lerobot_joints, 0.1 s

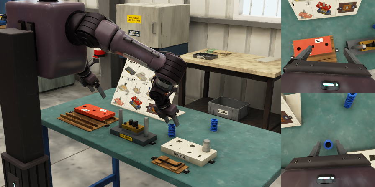R joints 45 56 -80 97 -29 -41 -73, 529 -253 72, 52 -3 -85, -6 -100 0, 50. L joints 11 47 -37 127 -61 -60 -79, 412 135 169, 49 -13 -86, -25 -97 0, 110. Torso joints 906. Base. Camera -762 -1142 724, 73 61 -31, 64 -76 0
{"right_j1.pos": 45.0, "right_j2.pos": 56.2, "right_j3.pos": -79.9, "right_j4.pos": 97.4, "right_j5.pos": -29.1, "right_j6.pos": -41.0, "right_j7.pos": -73.5, "right_grip.pos": 46, "left_j1.pos": 11.1, "left_j2.pos": 47.2, "left_j3.pos": -36.7, "left_j4.pos": 127.1, "left_j5.pos": -60.7, "left_j6.pos": -60.3, "left_j7.pos": -78.9, "left_grip.pos": 100, "t1.pos": 906.4, "forward.pos": 0.0, "left.pos": 0.0, "turn_left.pos": 0.0}

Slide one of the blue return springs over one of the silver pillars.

{"right_j1.pos": 44.1, "right_j2.pos": 54.7, "right_j3.pos": -81.2, "right_j4.pos": 94.8, "right_j5.pos": -25.9, "right_j6.pos": -40.5, "right_j7.pos": -75.5, "right_grip.pos": 46, "left_j1.pos": 11.1, "left_j2.pos": 47.2, "left_j3.pos": -36.7, "left_j4.pos": 127.1, "left_j5.pos": -60.7, "left_j6.pos": -60.3, "left_j7.pos": -79.0, "left_grip.pos": 100, "t1.pos": 906.4, "forward.pos": 0.0, "left.pos": 0.0, "turn_left.pos": 0.0}
